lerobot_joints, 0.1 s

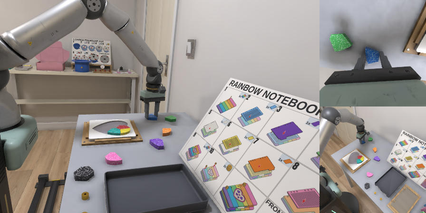R joints 83 46 14 87 -14 48 -80, 201 -565 21, 0 0 -100, -27 96 0, 40. Torso joints 473. Base. Camera -684 -317 349, 91 -29 -29, -28 -96 8
{"j1.pos": 83.5, "j2.pos": 46.5, "j3.pos": 14.1, "j4.pos": 87.3, "j5.pos": -14.0, "j6.pos": 48.0, "j7.pos": -80.0, "grip.pos": 36, "t1.pos": 472.9, "forward.pos": 0.0, "left.pos": 0.0, "turn_left.pos": 0.0}

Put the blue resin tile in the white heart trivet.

{"j1.pos": 83.5, "j2.pos": 45.8, "j3.pos": 14.2, "j4.pos": 87.3, "j5.pos": -13.8, "j6.pos": 48.6, "j7.pos": -80.1, "grip.pos": 30, "t1.pos": 472.9, "forward.pos": -0.1, "left.pos": 0.0, "turn_left.pos": 0.0}
